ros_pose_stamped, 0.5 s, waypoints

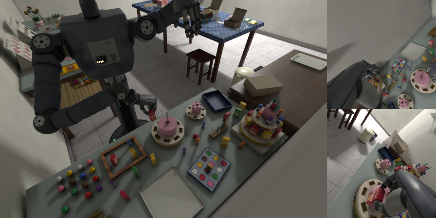R 346 128 160, 12 9 -99, -18 98 7, 14, tips 15 27 124, 15 69 125, 6 44 64, -10 42 56, -22 41 51. L 310 314 521, 0 0 -100, -100 0 0, 96, tips 15 12 123, 21 -106 124, 4 -106 125, -13 -107 122, -28 -104 102. Base. Camera 876 16 740, -65 22 -73, 38 93 -5
right_pose: {position: {x: 0.3462, y: 0.1279, z: 0.1596}, orientation: {x: -0.088, y: 0.993, z: 0.039, w: 0.064}}
right_gripper: {position: 0.0141}
right_thumb: {thumb_x: 0.0154, thumb_y: 0.0274, thumb_z: 0.1244}
right_index: {index_x: 0.0155, index_y: 0.0687, index_z: 0.1254}
right_middle: {middle_x: 0.0062, middle_y: 0.0443, middle_z: 0.0636}
right_ring: {ring_x: -0.0103, ring_y: 0.0419, ring_z: 0.0561}
right_little: {little_x: -0.0217, little_y: 0.0414, little_z: 0.0511}
left_pose: {position: {x: 0.3100, y: 0.3140, z: 0.5206}, orientation: {x: -0.707, y: 0.707, z: 0.000, w: 0.000}}
left_gripper: {position: 0.0960}
left_thumb: {thumb_x: 0.0150, thumb_y: 0.0120, thumb_z: 0.1231}
left_index: {index_x: 0.0211, index_y: -0.1056, index_z: 0.1242}
left_middle: {middle_x: 0.0040, middle_y: -0.1062, middle_z: 0.1253}
left_ring: {ring_x: -0.0126, ring_y: -0.1069, ring_z: 0.1215}
left_little: {little_x: -0.0282, little_y: -0.1044, little_z: 0.1022}
base: {forward: 0.0000, left: 0.0000, turn_left: 0.000}

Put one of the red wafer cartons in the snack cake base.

right_pose: {position: {x: 0.3338, y: 0.1652, z: 0.1115}, orientation: {x: -0.141, y: 0.986, z: 0.048, w: 0.071}}
right_gripper: {position: 0.0000}
right_thumb: {thumb_x: 0.0163, thumb_y: 0.0410, thumb_z: 0.1207}
right_index: {index_x: 0.0168, index_y: 0.0551, index_z: 0.1225}
right_middle: {middle_x: 0.0062, middle_y: 0.0444, middle_z: 0.0636}
right_ring: {ring_x: -0.0105, ring_y: 0.0421, ring_z: 0.0558}
right_little: {little_x: -0.0213, little_y: 0.0413, little_z: 0.0511}
left_pose: {position: {x: 0.3099, y: 0.3140, z: 0.5206}, orientation: {x: -0.707, y: 0.707, z: 0.000, w: 0.000}}
